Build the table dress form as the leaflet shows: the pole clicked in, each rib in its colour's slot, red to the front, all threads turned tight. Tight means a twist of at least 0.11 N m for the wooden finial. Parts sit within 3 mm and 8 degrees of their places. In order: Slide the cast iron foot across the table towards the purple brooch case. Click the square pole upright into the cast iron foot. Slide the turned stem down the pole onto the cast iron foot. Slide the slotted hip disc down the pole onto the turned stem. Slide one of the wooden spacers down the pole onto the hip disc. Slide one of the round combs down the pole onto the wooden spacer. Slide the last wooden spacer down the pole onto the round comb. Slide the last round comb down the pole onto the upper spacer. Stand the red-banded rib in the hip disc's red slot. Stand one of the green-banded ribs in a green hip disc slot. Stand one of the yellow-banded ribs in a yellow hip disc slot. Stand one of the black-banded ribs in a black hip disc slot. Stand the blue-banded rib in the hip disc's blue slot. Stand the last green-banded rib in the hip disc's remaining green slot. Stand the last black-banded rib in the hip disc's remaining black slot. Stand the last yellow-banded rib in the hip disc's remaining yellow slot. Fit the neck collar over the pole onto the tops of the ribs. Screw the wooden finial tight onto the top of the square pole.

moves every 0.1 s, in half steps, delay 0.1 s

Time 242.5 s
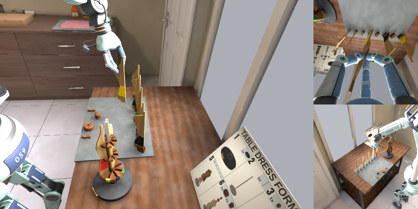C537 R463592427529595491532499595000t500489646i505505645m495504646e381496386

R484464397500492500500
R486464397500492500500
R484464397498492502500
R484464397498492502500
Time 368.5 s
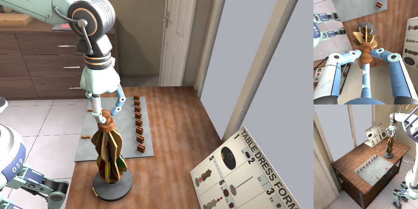C537 R468587353500600500568500426027t500479646i519510646m481512646e383512367

R498498498500610500500
R498498498500608500500
R498498498500608500500
R498498498500608500500
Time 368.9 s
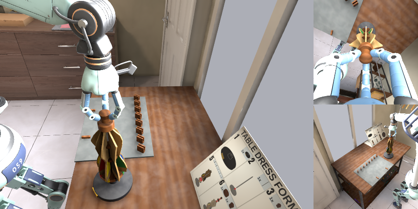C537 R468587353500600501491500400027t500479646i519510646m481511646e383512367

R498498500500608500500
R498498500500610500500
R498498500500608502500
R498498500500608502500
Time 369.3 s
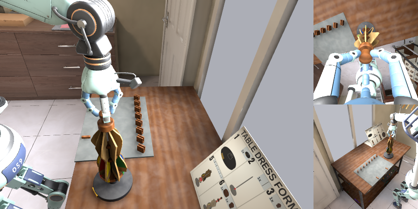C537 R468587353500600501421500439027t500479646i519510645m481511646e383512367

R498498500498600500500
R498498500498562500500
R500498500500522500500i490497497m510495496
hold
